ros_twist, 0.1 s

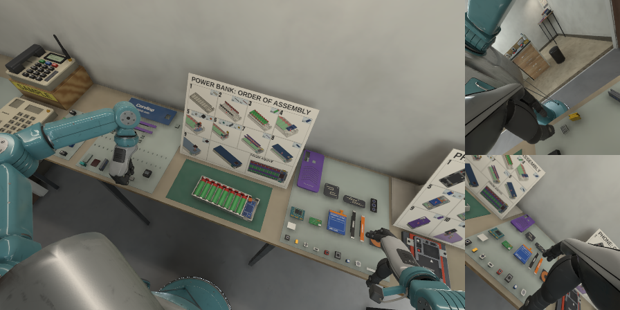R 400 -430 1007, 0 0 -100, 100 0 0, 96, tips 15 -12 123, 21 106 124, 4 106 125. L 410 307 918, -1 0 -100, 99 13 -1, 10, tips 15 -29 124, 15 -64 125, 7 -43 74. Base. Camera 202 -95 1620, 50 13 -86, 33 -94 5

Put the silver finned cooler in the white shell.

right_twist: {linear: {x: 0.000, y: 0.000, z: 0.000}, angular: {x: 0.00, y: 0.00, z: 0.00}}
right_gripper: {position: 0.096}
right_thumb: {thumb_x: 0.000, thumb_y: 0.000, thumb_z: 0.000}
right_index: {index_x: 0.000, index_y: 0.000, index_z: 0.000}
right_middle: {middle_x: 0.000, middle_y: 0.000, middle_z: 0.000}
left_twist: {linear: {x: 0.037, y: 0.034, z: -0.070}, angular: {x: 0.00, y: 0.00, z: -0.08}}
left_gripper: {position: 0.010}
left_thumb: {thumb_x: 0.000, thumb_y: 0.000, thumb_z: 0.000}
left_index: {index_x: 0.000, index_y: 0.000, index_z: 0.000}
left_middle: {middle_x: 0.000, middle_y: 0.000, middle_z: 0.000}
cmd_vel: {linear: {x: 0.000, y: 0.000}, angular: {z: 0.00}}
